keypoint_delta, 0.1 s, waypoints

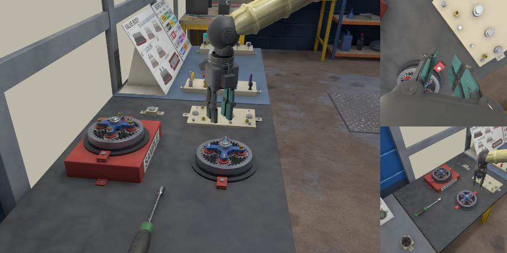R 86 429 886, 0 100 -1, 92 1 40, 35. Base. Camera 509, 0 47 88, 100 0 0

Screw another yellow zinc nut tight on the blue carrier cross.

R478506577516500480482500524 B500500500
